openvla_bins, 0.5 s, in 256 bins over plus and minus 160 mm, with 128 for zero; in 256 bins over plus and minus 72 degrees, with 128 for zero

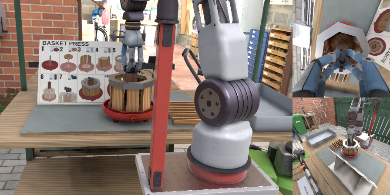R -57 -116 1174, -4 95 31, -44 -30 85, 12, tips 19 -7 145, 18 21 150, -18 12 145, -18 -11 148. Base. Camera 472, 5 -95 -31

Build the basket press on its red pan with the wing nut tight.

128 128 128 125 178 145 0 128 128 128 128 128 128 128 128 127 128 128 127 128 128 128
